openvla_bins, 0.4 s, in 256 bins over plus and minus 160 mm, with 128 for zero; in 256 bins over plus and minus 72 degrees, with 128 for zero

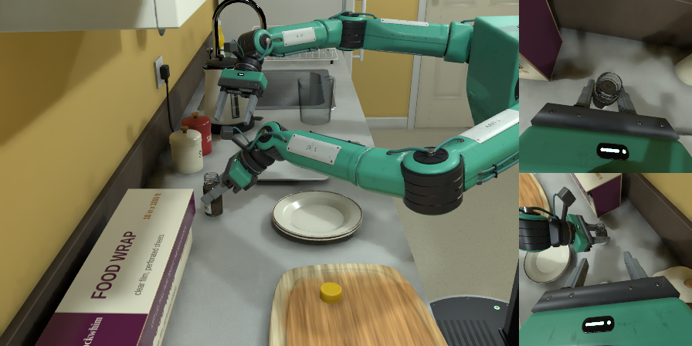R -68 -137 1312, -27 92 -27, -92 -16 37, 68. L -117 48 1250, -74 56 36, 10 -44 89, 41. Camera 642, -3 -90 -44

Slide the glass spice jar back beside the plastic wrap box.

128 128 128 128 128 128 157 95 129 115 128 111 119 3
